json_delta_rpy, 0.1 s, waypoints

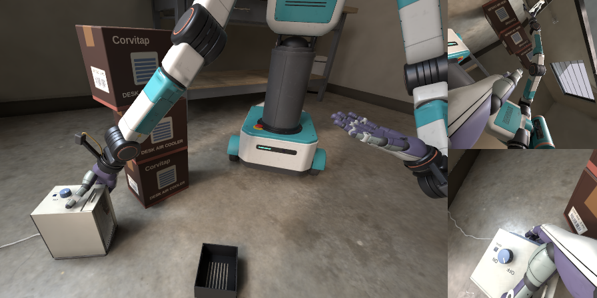R 583 -520 143, 73 -31 -61, -68 -49 -55, 93, tips 15 -19 117, 21 112 114, 4 114 118, -13 114 115, -28 110 92. L 420 187 456, 4 -35 93, 33 89 32, 27, tips 56 -104 74, 27 -141 92, 5 -150 97, -17 -142 92, -40 -121 80. Camera 919 -44 575, -85 -19 -49, -24 97 5

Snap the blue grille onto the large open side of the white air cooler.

{"right": {"position": {"x": 0.7, "y": 1.0, "z": -7.7}, "rotation": {"roll": 1.0, "pitch": -1.7, "yaw": 0.0}, "thumb": {"thumb_x": 0.4, "thumb_y": -0.2, "thumb_z": -0.5}, "index": {"index_x": -0.1, "index_y": -0.2, "index_z": -0.4}, "middle": {"middle_x": 0.0, "middle_y": -0.4, "middle_z": -0.4}, "ring": {"ring_x": 0.2, "ring_y": -0.3, "ring_z": -0.6}, "little": {"little_x": 0.1, "little_y": -0.4, "little_z": 0.3}}, "left": {"position": {"x": -0.2, "y": -0.7, "z": 0.5}, "thumb": {"thumb_x": -0.4, "thumb_y": -0.1, "thumb_z": 0.1}, "index": {"index_x": -0.1, "index_y": 0.0, "index_z": 0.0}, "middle": {"middle_x": -0.2, "middle_y": 0.6, "middle_z": 0.6}, "ring": {"ring_x": 0.1, "ring_y": 0.0, "ring_z": 0.1}, "little": {"little_x": 0.0, "little_y": 0.5, "little_z": -0.3}}}
